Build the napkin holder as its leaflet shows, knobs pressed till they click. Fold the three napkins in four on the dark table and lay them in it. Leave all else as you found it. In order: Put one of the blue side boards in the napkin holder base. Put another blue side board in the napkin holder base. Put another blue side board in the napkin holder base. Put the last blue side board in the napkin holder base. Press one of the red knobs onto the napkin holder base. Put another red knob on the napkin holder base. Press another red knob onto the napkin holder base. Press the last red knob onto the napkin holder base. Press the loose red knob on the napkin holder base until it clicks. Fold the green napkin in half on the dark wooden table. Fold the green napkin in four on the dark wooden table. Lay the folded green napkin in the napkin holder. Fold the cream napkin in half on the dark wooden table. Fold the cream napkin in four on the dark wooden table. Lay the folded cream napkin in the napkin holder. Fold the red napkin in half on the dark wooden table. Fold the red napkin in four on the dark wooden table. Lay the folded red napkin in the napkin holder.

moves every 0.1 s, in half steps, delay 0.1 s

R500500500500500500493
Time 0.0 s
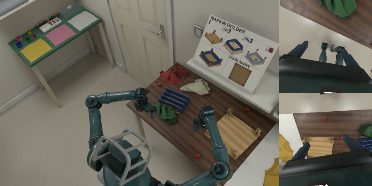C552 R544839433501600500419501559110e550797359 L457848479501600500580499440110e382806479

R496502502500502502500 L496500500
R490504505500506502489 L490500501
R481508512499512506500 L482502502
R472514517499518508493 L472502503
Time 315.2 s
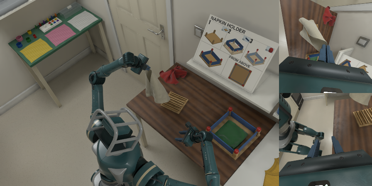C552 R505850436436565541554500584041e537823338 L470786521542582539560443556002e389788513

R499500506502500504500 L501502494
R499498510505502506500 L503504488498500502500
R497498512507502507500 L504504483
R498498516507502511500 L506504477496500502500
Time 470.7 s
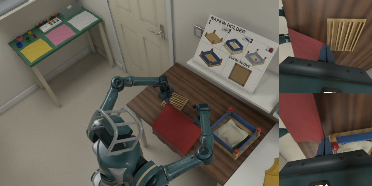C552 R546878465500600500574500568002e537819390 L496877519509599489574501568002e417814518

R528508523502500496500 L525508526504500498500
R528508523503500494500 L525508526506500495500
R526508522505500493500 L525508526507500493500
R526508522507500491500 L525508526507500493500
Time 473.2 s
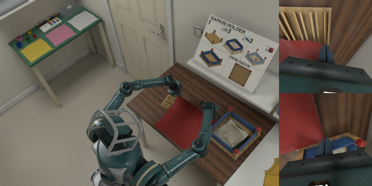C552 R568886485523595521570469565002e532826402 L518885539532594510570470564002e429822514

R489486487e508480481 L485486487e481486510
R484482483 L482482484500498500500
R480478478 L478478480
R478476476 L476476476
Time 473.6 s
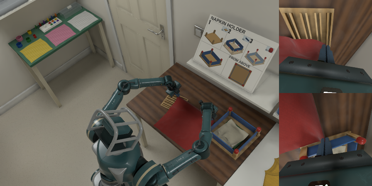C552 R565883483523595521570469565002e534823398 L515882536532594510570469564002e425819516

R478476476 L476474476
R478476476 L476476476500498500500
R475478474500500500500 L475478474
R475478474502500500500 L473478475502500500500
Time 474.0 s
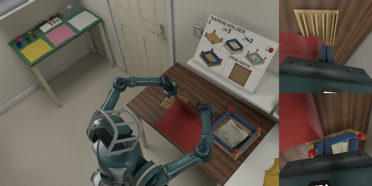C552 R560878478523595521570469565002e536819392 L510877531532594511569469565002e419814518

R473480475 L473480473502500500500
R473482473502500498500 L473482471502498498500
R471484473502500496500 L471486471502498498500
R471486471504498496500 L471486469504500496500
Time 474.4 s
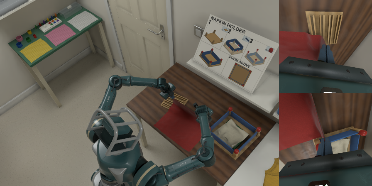C552 R555874472524595522569467564002e538816384 L505873525533594512569467565002e412809519

R471488471504498498500 L471488469
R471490471504500498500 L471492469504500498500e472482501
R471494473504500496500 L471494469504500496500e472478499
R471500473503498494500 L469498467504498496500
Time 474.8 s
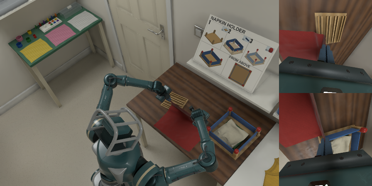C552 R549871466526593525568464564002e539813377 L498870518535592515568464564002e406805520

R471502473505498493500e501490470 L471502469506498495500
R471506471506500495500 L471506469505500493500
R471508471508500495500 L471510469505500493500
R471512473505500493500 L471512469505500493500
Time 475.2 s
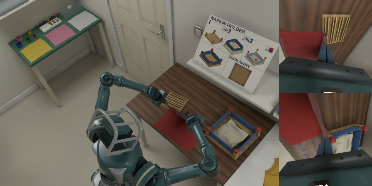C552 R543872459530591529566458563002e539812370 L492870512539590519565458563002e400802520

R473514473505500493500 L471512469505500493500
R473514475505498493500 L471514471505500493500
R475516474505498493500 L475514472506500495500
R476518476505500493500 L477518474506500495500
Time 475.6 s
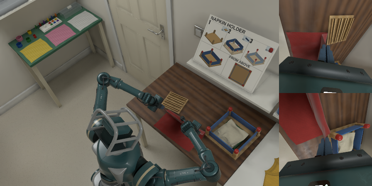C552 R537874453534588533563452561002e540813364 L485873505544587523563452561002e396802521

R480520480505500493500 L478520478506498495500
R480522482506500495500 L478522478506498495500e500504502
R482522482506500495500 L480522480506500495500e502504502
R482524482504500496500 L482524480506500495500e504510504
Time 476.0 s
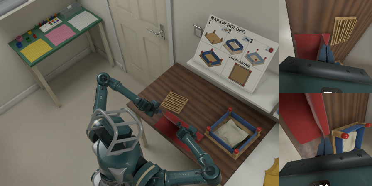C552 R532878449538585537561447559002e540815361 L481877500547584527560447560002e395803521

R482524482504500496500 L482524480504500496500e506514503
R484522483506498495500 L482524480504500496500
R484522483506498495500 L482522482504500496500
R484524483504500496500 L484522483504500496500
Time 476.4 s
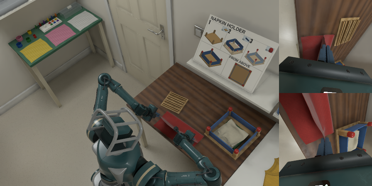C552 R529883445541583539559444557002e541819359 L477882497549582530559443558002e396806522

R486522485502500496500e500506504 L484522485
R489518489 L486520485502500498500
R489516491 L489518489
R491518491 L491518491
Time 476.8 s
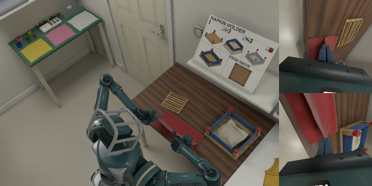C552 R525888442543580542557440556002e541821359 L473887493552579532557440557002e398810523

R493516493 L493516493498500502500
R493516493 L493516493
R493516493 L493516493
R493516493498500502500 L493516493
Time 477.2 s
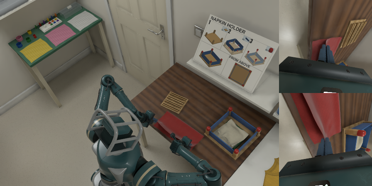C552 R524891440543580542557441557002e541823359 L472891491551580532557441557002e399812523

R493514493 L493516493
R493514493 L493516493498500502500e500524504
R493514495 L493516493e497528506
R493514495 L493512495
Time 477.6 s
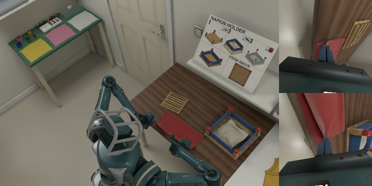C552 R522895439542581541558442557002e541825359 L470894490550581531558442557002e400816524

R496512496498500500500 L495510494
R498508496 L496508496
R498504498 L498506498
hold
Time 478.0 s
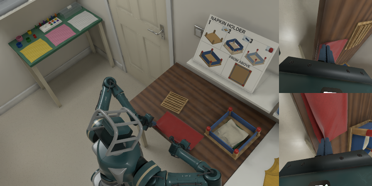C552 R521897438542582540558442558002e542826360 L469896489550581531558442557002e400819525

hold
R500500500 L500500500
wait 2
R502500500500500502510 L500500500500500500506
R502498502 L500498502500500500509
R502496504 L502498504
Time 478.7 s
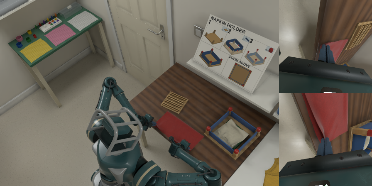C552 R521897438541582540558443558004e542826359 L469897488550581531558442558006e400819525

R502496504500500500505 L504496504500500500506
R504498504 L504496504
R504498502
R500496498 L498498500498500502500
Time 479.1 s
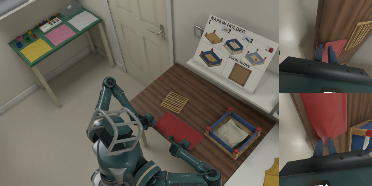C552 R522897438541582540558443558017e542826359 L470896489550581531558442557017e400819525

R495494494496500502500 L496496498494500503500
R489496491495500507500 L491496495492500503500
R485496487493500509500 L485496491492502505500
R484496485493500509500 L485494489492502505500
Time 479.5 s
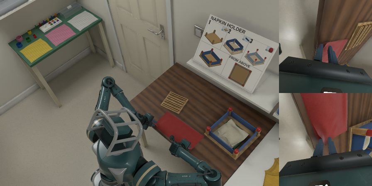C552 R521896438540583539559444558017e541825359 L469895489549582529559444559017e398818525

R484494485493500509500 L485494489490502505500
R484496485493500509500e499486494 L485496489490502505500
R486496485493500507500 L487498491492502505500
R493498491 L491498495
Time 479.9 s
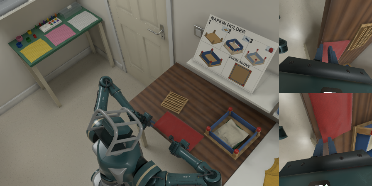C552 R517895434533588534563452561017e541823357 L465894486546586522562451562017e394817525

R498500496498500502500
L498500498498500500500
R500500500
hold
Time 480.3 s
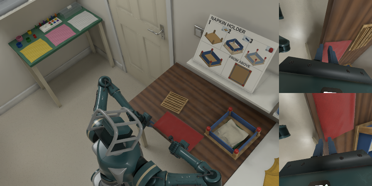C552 R516895433532589532564455562017e541822357 L464894486545587520563453562017e392816525

hold
R498496502500502500503 L496496502500502500500
R497492506498504502505 L493492507498504500500
R495484513496508504500 L489488511496506500500e456502502
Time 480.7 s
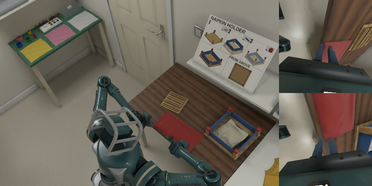C552 R516894433532589532564455562022e541822357 L464894486545587519563454562017e391816525

R496480517496512504503 L483484516496506500500e442510502
R494474523496516504500 L476478520494508501500e423508498
R491468527495518507500 L472472525494512501503
R489466531495522509500 L471470529494514501500e410510485
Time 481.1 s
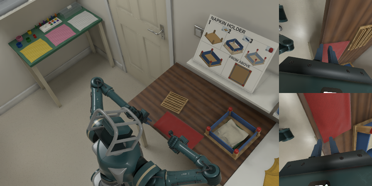C552 R515889437531591526572459557025e541819363 L459889490546588513567456560017e379817525

R487470533495524509504 L469470529492514501500e408524481
R486476538495526509500 L469472533492514501500
R482482542497530510500 L470474537494514503505
R478488544499532512500 L470478539494514503500
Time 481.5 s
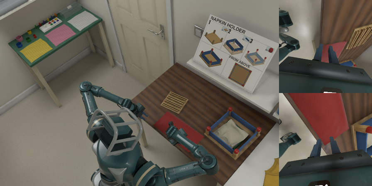C552 R512883445529594516584467543029e540815374 L453883497546589504573460555024e360821521

R476492547499534512504 L470480541494516503503
R477496551499536512500 L470482545494516503500
R477498551499536512500 L471484547494516505503
R475498551499536512500e479500556 L471482547496516504500
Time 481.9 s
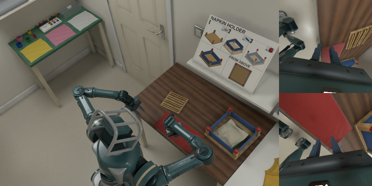C552 R508882453524597509594474523033e537815387 L447879504545589495579463549028e348825516

R475496551501536512505 L471482547496518504503
R477496553501538512500 L471482547496518504500
R477498553499538512500 L471482547496516504503
R475498553499536512500 L471482547494516505500
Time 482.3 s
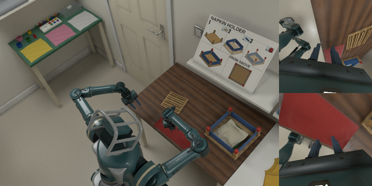C552 R502881466516599503598484493038e532815399 L440874516541590486586467538037e343827513

R473496551501536510500 L471484547494516505503
R475496551501536510500 L471484547497516506500
R475500549501534510503 L468484545497516506500
R476504547501530508500 L472484541496514504500
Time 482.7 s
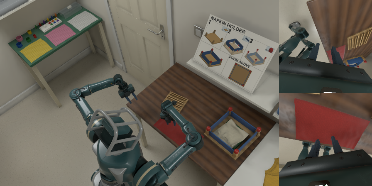C552 R496880477508600499594492466039e526817409 L433871526535591478591471529040e343827513

R474508543501528506500 L477486534496512502500
R474512539500524504500 L483490528496510502500
R474514537500522502500 L488494521498506502500
R473516535500520500500 L493496513
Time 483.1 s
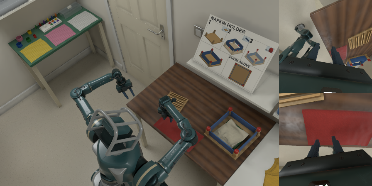C552 R490882486504600498586496449041e520820417 L429868533532591472594474522040e344826514

R473518533500518500500 L496498504500502502500
R475520533500516498500
R475520533500516498500
R477518530500516500500
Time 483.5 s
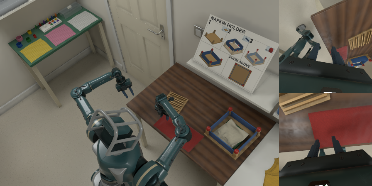C552 R485886493504600497578495438041e513823425 L428867534531591472594474520040e345826514

R478516526502514500500
R484512520502510498500 L500500500
R487510515500508498500
R493506511500506500500
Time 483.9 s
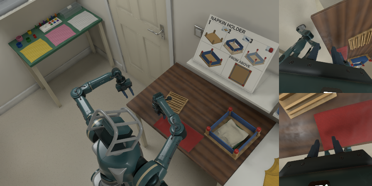C552 R481889498504600497572495430041e506826430 L428868534531591472595474520040e345826514

R497502506
R498500502
hold
hold
hold
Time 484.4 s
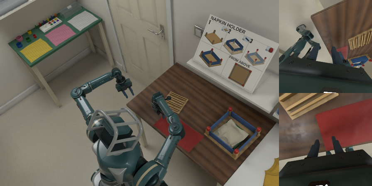C552 R480890499504600496570495429041e504826431 L428868534531591472594474520040e345826514

R500504500
R500510500
R502520500
R504526500
R504530500
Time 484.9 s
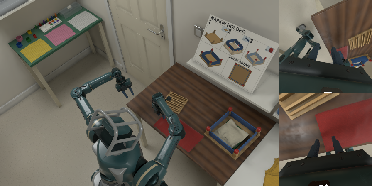C552 R480892499504600497570495429041e504827431 L428867534531591472594474520040e345826514

R502528500
R500524500
R500520500
R500514500
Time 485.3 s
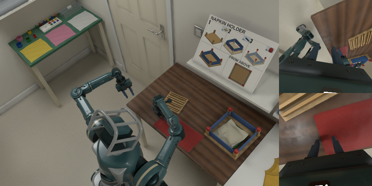C552 R480898499504600497570495429041e504831431 L428868534531591472594474520040e345826514

R500512500
R500508500
R500506500
hold
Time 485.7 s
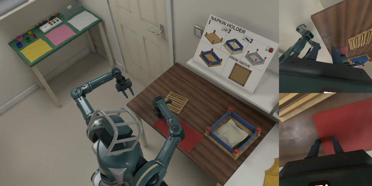C552 R480901499504600496570495429041e504832431 L428867534531591472594474520040e345826514

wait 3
R500504500498500500495
R502504500
R504504496500502500495
R506502495500502500500
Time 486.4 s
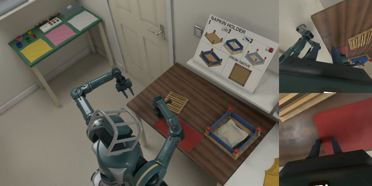C552 R480901500503600496571495429036e504832432 L428868534531591472594474520040e345826514

R508502495498500498496
R506502495
R506502495500500498495
R506502495
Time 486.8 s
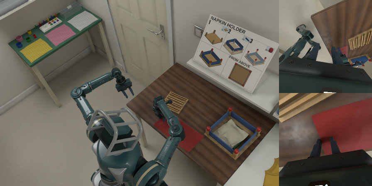C552 R481901499503600497570495429029e505832431 L428868534531591472594474520040e345826514

R506502495498500500496
R506502495
R504502496500500500495
R504502496
